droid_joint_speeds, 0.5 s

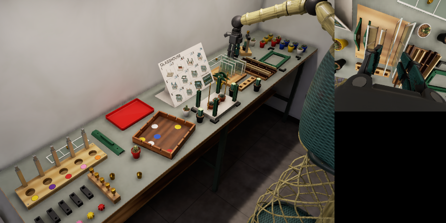R joints 107 44 45 69 -65 -65 15, 884 -492 169, 0 0 -100, -2 -100 0, 50. Torso joints 807. Base. Camera -73 1218 1134, 54 -57 -62, -73 -69 0

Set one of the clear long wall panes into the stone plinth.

[-0.04, -0.01, -0.01, -0.02, 0.01, 0.03, -0.01, 0.82, 0.000, 0.000, 0.000, 0.000]
